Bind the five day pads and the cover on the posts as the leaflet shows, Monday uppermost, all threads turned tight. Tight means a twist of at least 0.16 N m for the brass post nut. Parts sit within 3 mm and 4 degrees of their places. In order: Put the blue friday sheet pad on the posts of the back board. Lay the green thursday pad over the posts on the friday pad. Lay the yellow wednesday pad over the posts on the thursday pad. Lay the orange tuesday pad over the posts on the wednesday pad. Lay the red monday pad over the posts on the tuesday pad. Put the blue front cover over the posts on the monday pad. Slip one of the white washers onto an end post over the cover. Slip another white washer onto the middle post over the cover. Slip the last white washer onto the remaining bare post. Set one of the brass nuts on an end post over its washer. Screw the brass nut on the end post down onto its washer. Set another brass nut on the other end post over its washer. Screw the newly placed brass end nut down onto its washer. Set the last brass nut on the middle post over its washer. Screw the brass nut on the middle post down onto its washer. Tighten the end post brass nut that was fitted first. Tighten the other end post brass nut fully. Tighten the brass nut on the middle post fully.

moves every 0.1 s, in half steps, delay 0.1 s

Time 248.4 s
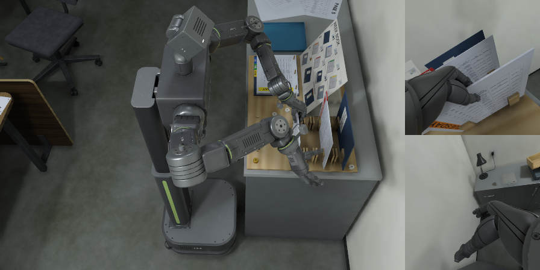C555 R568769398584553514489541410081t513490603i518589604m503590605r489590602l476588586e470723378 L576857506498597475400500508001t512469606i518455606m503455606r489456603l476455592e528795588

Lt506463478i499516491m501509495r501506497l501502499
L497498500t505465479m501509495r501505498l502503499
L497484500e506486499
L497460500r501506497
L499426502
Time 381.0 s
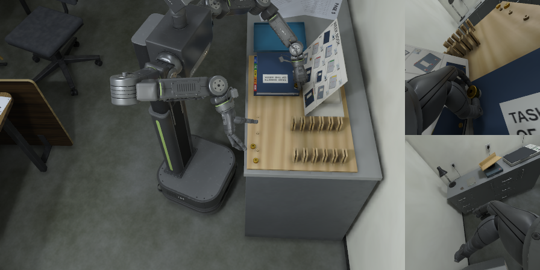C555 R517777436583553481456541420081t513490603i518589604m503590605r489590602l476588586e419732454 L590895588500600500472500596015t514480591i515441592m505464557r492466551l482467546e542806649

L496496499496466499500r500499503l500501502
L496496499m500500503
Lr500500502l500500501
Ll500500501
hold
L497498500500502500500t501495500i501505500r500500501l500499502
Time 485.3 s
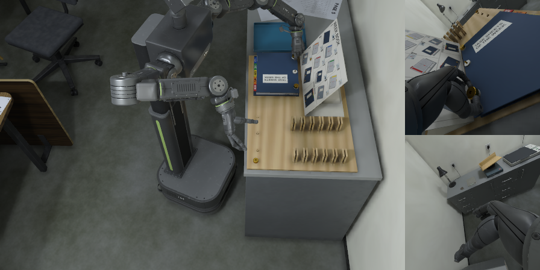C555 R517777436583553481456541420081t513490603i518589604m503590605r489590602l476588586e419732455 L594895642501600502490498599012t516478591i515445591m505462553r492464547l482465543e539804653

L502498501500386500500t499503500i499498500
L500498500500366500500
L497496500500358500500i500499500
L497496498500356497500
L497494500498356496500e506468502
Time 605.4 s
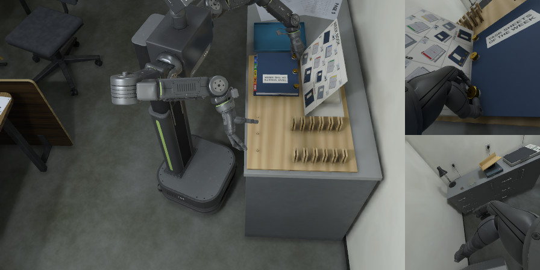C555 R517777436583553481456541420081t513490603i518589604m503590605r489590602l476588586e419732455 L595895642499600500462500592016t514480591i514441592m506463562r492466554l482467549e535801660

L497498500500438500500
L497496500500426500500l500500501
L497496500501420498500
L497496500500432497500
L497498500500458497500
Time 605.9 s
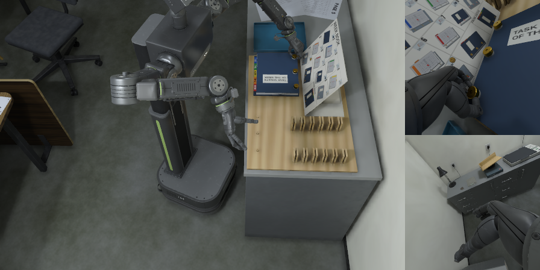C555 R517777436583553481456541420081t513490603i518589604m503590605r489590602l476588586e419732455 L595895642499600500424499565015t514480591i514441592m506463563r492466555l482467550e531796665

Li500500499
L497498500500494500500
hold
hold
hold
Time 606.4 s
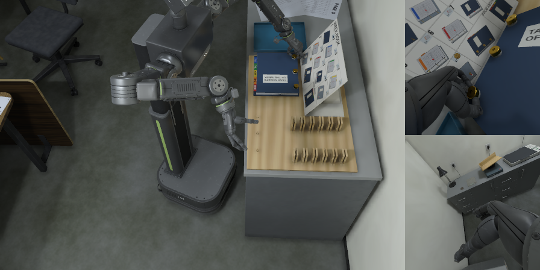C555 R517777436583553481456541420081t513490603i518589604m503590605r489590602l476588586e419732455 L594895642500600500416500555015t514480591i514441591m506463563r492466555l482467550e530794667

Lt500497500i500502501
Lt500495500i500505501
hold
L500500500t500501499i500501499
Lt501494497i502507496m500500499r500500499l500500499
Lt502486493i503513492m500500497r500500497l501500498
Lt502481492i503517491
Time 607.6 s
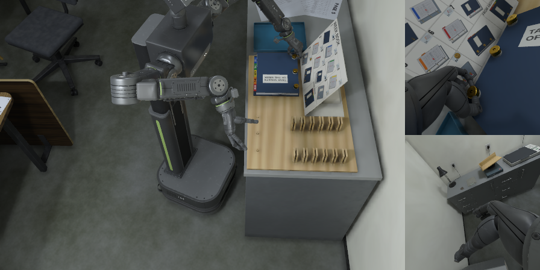C555 R517777436583553481456541420081t513490603i518589604m503590605r489590602l476588586e419732455 L594895642500600500416500555010t514477591i519445592m506463557r492466551l482467547e530794666

L499500502500516500500
L500500500500524500500m500500498r500499498l500499498
L498500499500526500500
L498500499500526500500
L498500499500526500500m500499498r499499499l500499499
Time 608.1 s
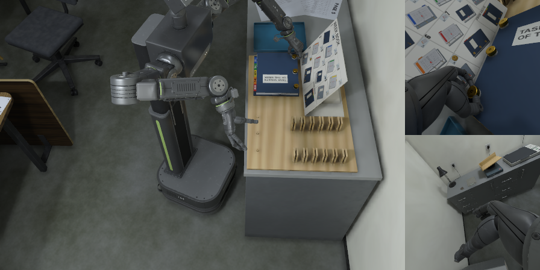C555 R517777436583553481456541420081t513490603i518589604m503590605r489590602l476588586e419732455 L595895642500600500424500565010t517477591i519445592m506463554r492466548l482466544e530795666

L498500499500526500500
L497500498500526500500
hold
L497500498500510500500t499482491r500499499
hold
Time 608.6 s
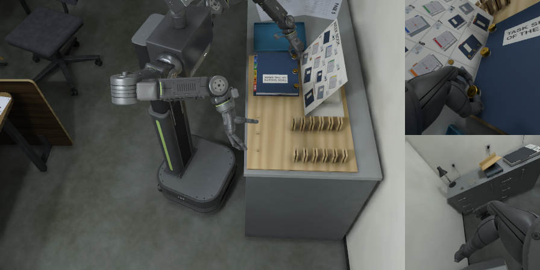C555 R517777436583553481456541420081t513490603i518589604m503590605r489590602l476588586e419732455 L595895642500600500435500576010t518476591i518445592m506462553r491465548l482465543e531797664

hold
hold
L497498498500510500500
L497498498500518500500
L498500499500524500500
L498500499500524500500
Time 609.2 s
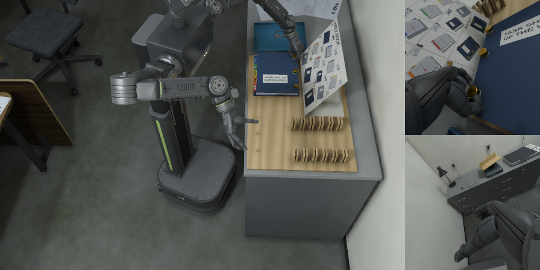C555 R517777436583553481456541420081t513490603i518589604m503590605r489590602l476588586e419732455 L595895642500600500440500580010t518477591i518445592m506462553r491464547l482465543e532798664

L498498499501518498500
hold
hold
hold
Lt498486494i499515492
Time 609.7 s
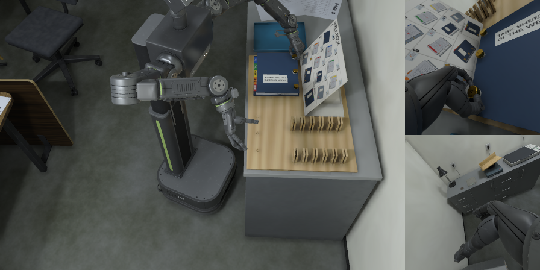C555 R517777436583553481456541420081t513490603i518589604m503590605r489590602l476588586e419732455 L595895642500600500448500585010t519477591i518445592m506462553r491464547l482465543e533799663

Lt499495498i499505498
L497498500t501501500i501500500
Lt501501500i503499500
Lt500502500i501498500
Lt500503500i501497500
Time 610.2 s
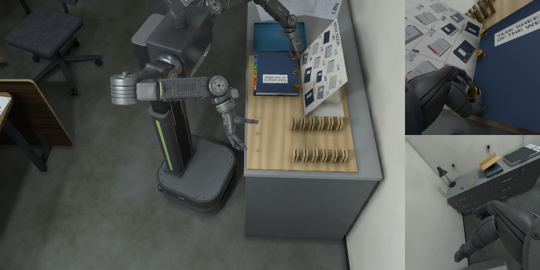C555 R517777436583553481456541420081t513490603i518589604m503590605r489590602l476588586e419732455 L595895642500600500448500586013t519478591i518444592m506462553r491464547l482465543e533799663

Lt499503500
Li501498500
Lt497500500i498499500m500501504r500502502l500501503
Lt497500500m500500505r500502505
Lt497500500m500500506r500501504l501502503
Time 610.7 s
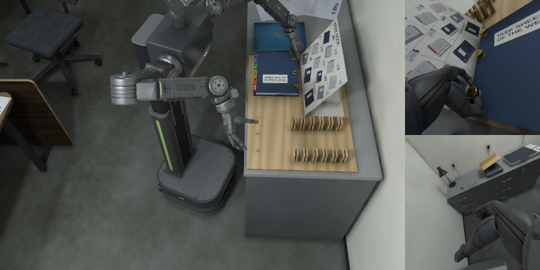C555 R517777436583553481456541420081t513490603i518589604m503590605r489590602l476588586e419732455 L595895642500600500448500586017t517481591i517441592m506463555r492465548l482466545e533799663

Li498500500m500500505l501501504
Lm500501504r500500502
Li498500499m500501503l500500503
Lr500500502
L498500499500490500500t499499500i499501500r500500502
L498500499500474500500i500501500
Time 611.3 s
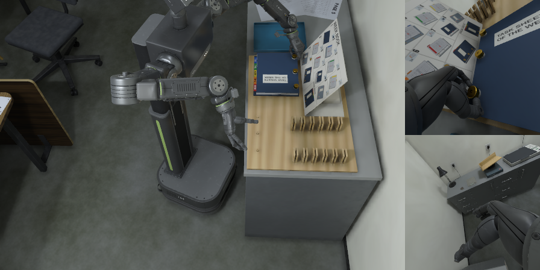C555 R517777436583553481456541420081t513490603i518589604m503590605r489590602l476588586e419732455 L595895642500600500448500586016t515481591i514441591m506464562r492466553l482467550e533799663

L497498500500452500500r500500502
L496498502500428500500
L496498502500428500500
L497498500500450500500
hold
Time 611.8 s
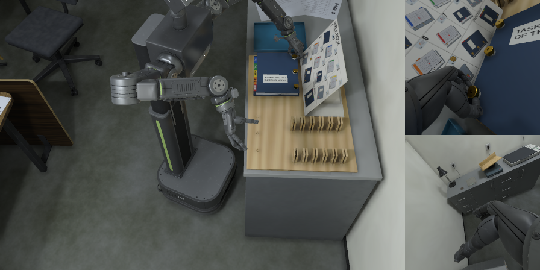C555 R517777436583553481456541420081t513490603i518589604m503590605r489590602l476588586e419732455 L595895642500600500422499563015t514480591i514442591m506464562r492466555l482467550e530795666

hold
L497498500
hold
Lt500498499i500503500
Lt501495499i501505500
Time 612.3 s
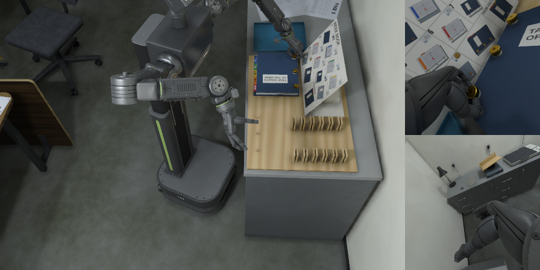C555 R517777436583553481456541420081t513490603i518589604m503590605r489590602l476588586e419732455 L595895642499600500416499555015t514480591i514442591m506464562r492466556l482467550e530794666

hold
Li500499500
L498498499t500496498i501506497r500500499l500500499
Lt501489495i502513493m500500498r500500497l500500498
Lt502483492i504518490m500500497l501500498
Ll501500498
Lt502482492i504518491m500500497r500500498l501499498
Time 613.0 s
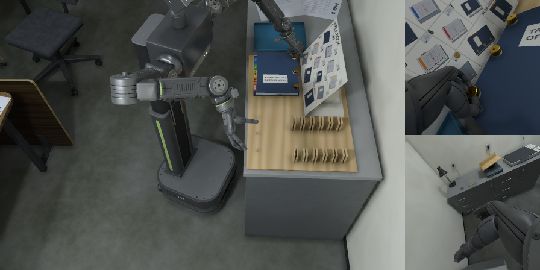C555 R517777436583553481456541420081t513490603i518589604m503590605r489590602l476588586e419732455 L595895642499600500416499555010t514477590i514445591m506464560r492466553l482467548e530794666

Lm500500497r500500498
L497498500498502499500r500500498l500500498
L497498500498508499500t502482491m500500497r500500498l500500498
L497498500500516500500
L498498499500522500500m500500498r500500498l500500498
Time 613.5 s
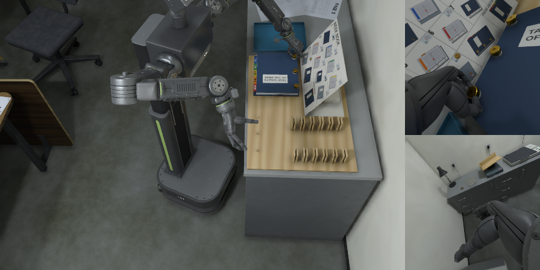C555 R517777436583553481456541420081t513490603i518589604m503590605r489590602l476588586e419732455 L595895642500600500417500556010t515477591i514445592m506464556r492466550l482466546e530795667

L498498499500526500500
L497498498500526500500m500499498r500499498l500499499
L497500498500526500500
L497500498500526500500e511506489
L497500498500526500500
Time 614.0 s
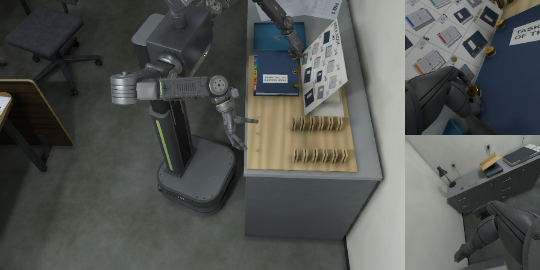C555 R517777436583553481456541420081t513490603i518589604m503590605r489590602l476588586e419732455 L595895642500600500428500569011t517477591i514445592m506463553r492465548l482466544e531796666

L497498498501520498500
Lt498482491i504518489r499499499l500499499
hold
hold
hold
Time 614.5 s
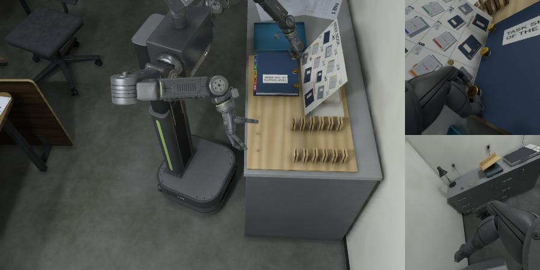C555 R517777436583553481456541420081t513490603i518589604m503590605r489590602l476588586e419732455 L595895642500600500436500577011t518477591i514445592m506463553r491464547l482464543e532797664

Lt498490496i502510495
Lt501500500i500501500
Lt500501500i500499500
Lt500502500i500498500
Lt500503500i500498499
Lt500503500i500497500
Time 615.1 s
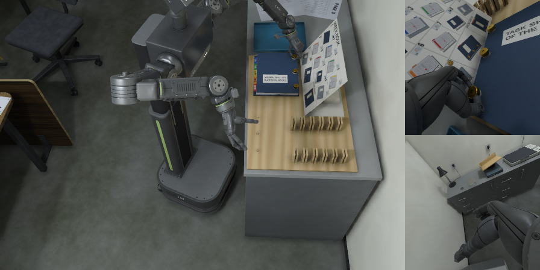C555 R517777436583553481456541420081t513490603i518589604m503590605r489590602l476588586e418732455 L595895642500600500437500577013t518479591i514443592m506463553r491464547l482464543e532797664

hold
Lt498500500m500501504r500501503l500500502
Li500500499m500501506l501502504
Lt497500499m500501506r500501506l501503504
Lt498500500m500500505l501502504
Lm500500504l500500502
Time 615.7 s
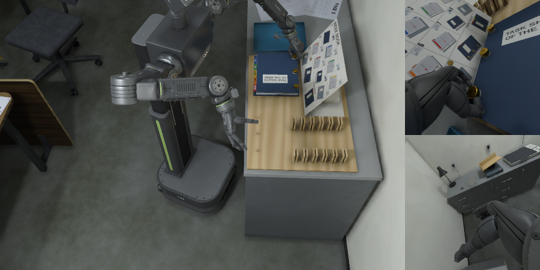C555 R517777436583553481456541420081t513490603i518589604m503590605r489590602l476588586e419732455 L595895642500600500437500577016t516481591i514441592m506464558r491466551l482466546e532797664

Lr500500502l500500502
hold
L497496500t499501500i499498500r500500502
L497484500l500500501
L497466500i500499500
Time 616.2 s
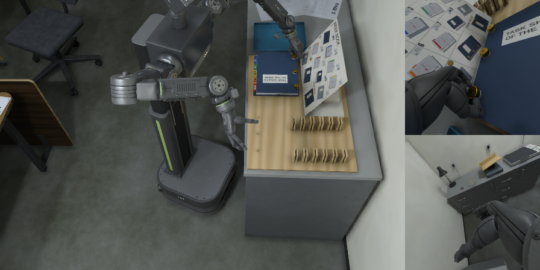C555 R517777436583553481456541420081t513490603i518589604m503590605r489590602l476588586e419732455 L595895642500600500437500577017t514481591i514440591m506464562r491466555l482467549e532797664

L496442495499500502500
L494426485496502502500
L485424461493502502500
L476436433493502502500
L474468406494500501500
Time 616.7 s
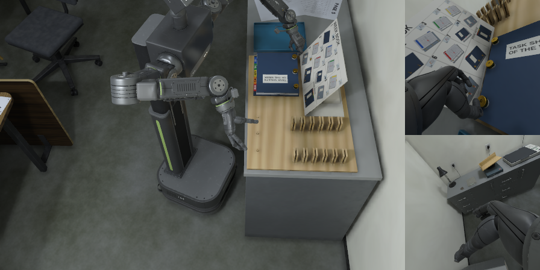C555 R517777436583553481456541420081t513490603i518589604m503590605r489590602l476588586e419732455 L594883638499600498437501578017t514482591i514439591m506464562r491466555l482467550e529790669

L479500393498498499500
L491530394502496497500
L501546407504496498500
L503552434
L501548463501498498500
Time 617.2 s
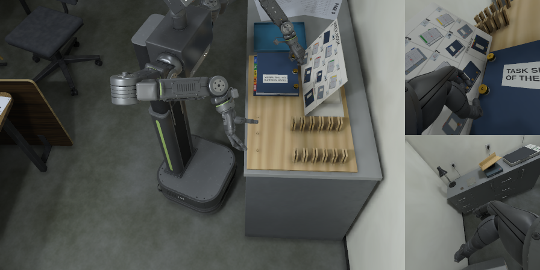C555 R517777436583553481456541420081t513490603i518589604m503590605r489590602l476588586e419732455 L591885618500600499436501577017t514482591i514439591m506464562r491466555l482467550e532789666

L497534485
hold
hold
hold
L500498500
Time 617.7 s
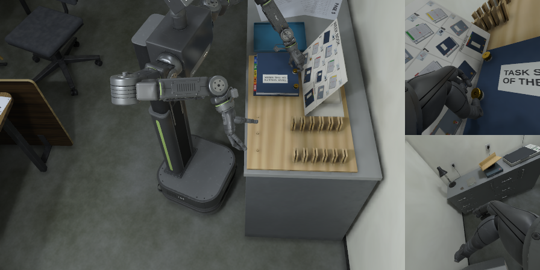C555 R517777436583553481456541420081t513490603i518589604m503590605r489590602l476588586e418732455 L591891615500600499435501576017t514482591i514439591m506464562r491466555l482467550e536793662

hold
L500502500
L501510498
L501518498
L500522500
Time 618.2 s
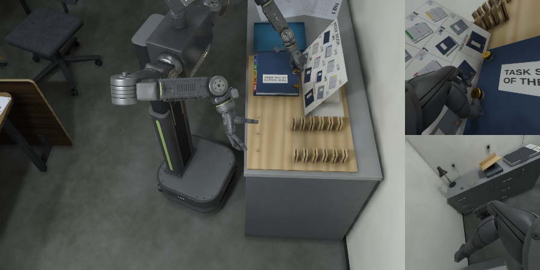C555 R517777436583553481456541420081t513490603i518589604m503590605r489590602l476588586e418732455 L592892615500600499435501576017t514482591i514439591m506464562r491466555l482467550e536794662

L499518502
L497510500
L497504500
hold
hold
hold
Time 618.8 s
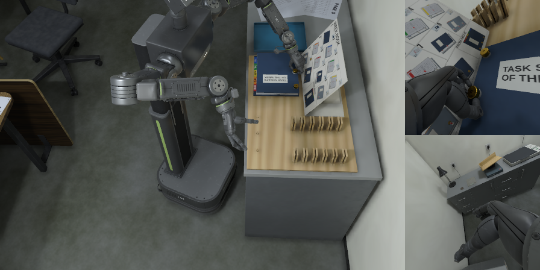C555 R517777436583553481456541420081t513490603i518589604m503590605r489590602l476588586e418732455 L592895615500600499435501576017t514482591i514439591m506464562r491466555l482467550e536797661

Lt501495500i501505500
hold
Li500505500
Lt500502499i500505500
Lt500499499i500503499
Lt501491496i502509495m500500498r500500498l501500498
Lt501484494i503514492m500500497
Lt501483492i503515491r500500498
